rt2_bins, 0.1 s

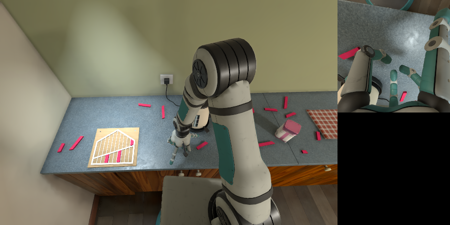R 401 149 57, 1 -1 -100, 65 76 0, 27, tips 0 -22 133, 110 -35 132, 12 18 133, -13 17 133, -112 -36 130. Base. Camera 15 193 905, 59 3 -81, 6 -100 0

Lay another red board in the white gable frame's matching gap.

0 132 107 126 128 128 117 211 128 128 128 128 128 128 128 128 128 128 128 128 128 128 128 128 128 128
